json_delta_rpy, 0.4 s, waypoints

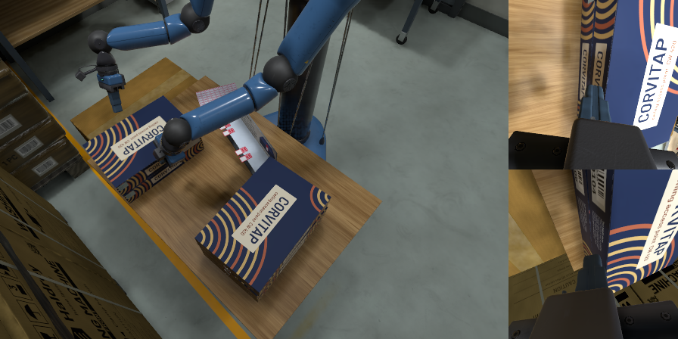R 529 -391 809, 39 32 -86, 5 93 37, 0. L 586 -101 811, 10 -45 -89, -26 -87 41, 0. Base. Camera 850 471 1694, -40 -31 -86, -59 80 -1

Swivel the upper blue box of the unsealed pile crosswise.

{"right": {"position": {"x": 3.3, "y": 19.7, "z": -37.2}, "rotation": {"roll": 0.1, "pitch": 0.4, "yaw": 0.0}}, "left": {"position": {"x": -2.5, "y": -19.7, "z": -39.2}, "rotation": {"roll": 0.3, "pitch": 0.2, "yaw": 0.2}}, "base": {"forward": -0.1, "left": 0.1, "turn_left": 0.0}}
